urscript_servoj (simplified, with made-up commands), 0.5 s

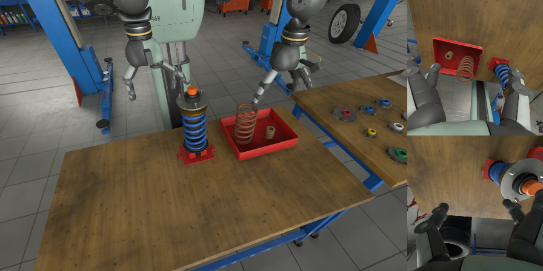R joints 132 26 -121 113 -66 30 73, 478 -128 386, 0 0 -100, -17 99 0, 106, tips 0 -62 145, 23 103 129, 0 61 147, -23 102 129. L joints 127 26 -133 88 -67 34 -115, 596 222 371, 0 0 -100, 14 -99 0, 126, tips 0 76 145, 23 -102 129, 0 -74 146, -23 -100 131. Torso joints 771. Base. Camera 990 -126 686, -67 20 -72, 30 95 -2
right: servoj([2.3080, 0.4618, -2.1116, 1.9803, -1.1516, 0.5264, 1.2826])
right: rq_move(41)
right: set_thumb([0.000, -0.062, 0.145])
right: set_index([0.023, 0.103, 0.129])
right: set_middle([0.000, 0.061, 0.147])
right: set_ring([-0.023, 0.102, 0.129])
left: servoj([2.2235, 0.4453, -2.3205, 1.5352, -1.1618, 0.5941, -2.0128])
left: rq_move(0)
left: set_thumb([0.000, 0.076, 0.145])
left: set_index([0.023, -0.102, 0.129])
left: set_middle([0.000, -0.074, 0.146])
left: set_ring([-0.023, -0.100, 0.131])
set_torso([0.771])
set_base([0.000, 0.000, 0.0000])

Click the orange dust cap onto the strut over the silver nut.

right: servoj([2.2614, 0.7020, -2.2742, 1.9070, -1.2028, 0.4056, 0.9288])
right: rq_move(0)
right: set_thumb([0.000, -0.075, 0.146])
right: set_middle([0.000, 0.074, 0.147])
left: servoj([2.2256, 0.4451, -2.3204, 1.5351, -1.1633, 0.5954, -2.0134])
left: set_thumb([0.000, 0.075, 0.145])
left: set_index([0.023, -0.103, 0.130])
left: set_ring([-0.023, -0.103, 0.129])
set_base([0.000, 0.000, -0.0002])
